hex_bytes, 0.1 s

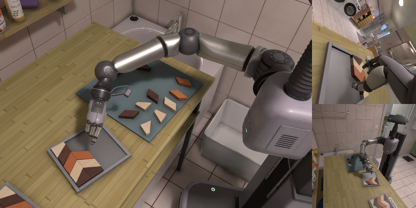R -131 751 521, -21 95 -24, -1 -25 -97, 30, tips 12 10 104, 12 68 106, 6 37 62, -9 34 55. Base. Camera 1618, 6 75 66, 100 -8 0

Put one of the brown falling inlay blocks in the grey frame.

88B70D7B184785F8A8A09800800800800800800800800800800800800800800800
